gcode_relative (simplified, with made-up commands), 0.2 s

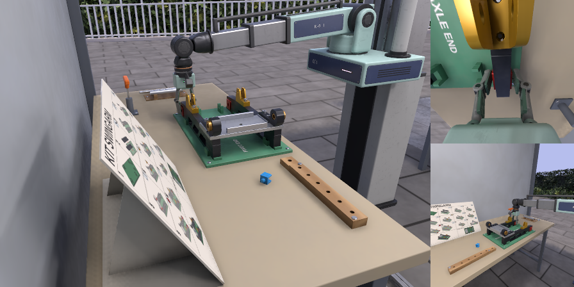R 754 -6 844, 0 0 -100, 100 -1 0, 41. Base. Camera 1015 1127 1237, -28 -86 -43, -95 33 -3

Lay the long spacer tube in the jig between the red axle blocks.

G91 G1 X0.0 Y0.0 Z13.2
